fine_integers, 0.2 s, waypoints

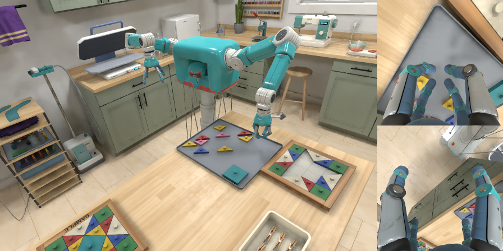R 417 -41 297, 0 0 -100, 0 100 0, 126, tips 0 -73 123, 72 0 123, 0 72 123, -72 0 123. L 287 585 82, 1 0 -100, 17 99 0, 25, tips 0 19 123, 19 0 123, 0 -20 123, -19 0 123. Base. Camera 1126 976 766, -56 -61 -56, -69 72 -10
41743,-4051,29680,-33,-31387,-1,12610,0,-7258,12321,7237,0,12328,0,7239,12327,-7237,0,12328,28702,58490,8210,2614,31210,22,2541,0,1922,12268,1907,0,12264,0,-1959,12313,-1936,0,12340,0,0,0

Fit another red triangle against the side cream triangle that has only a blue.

41716,-3983,29694,-29,-31402,-2,12610,0,-7253,12323,7235,0,12329,0,7235,12329,-7235,0,12329,26889,53819,8278,2554,31187,-81,2575,0,1869,12265,1940,0,12277,0,-1945,12327,-1924,0,12343,2,0,0
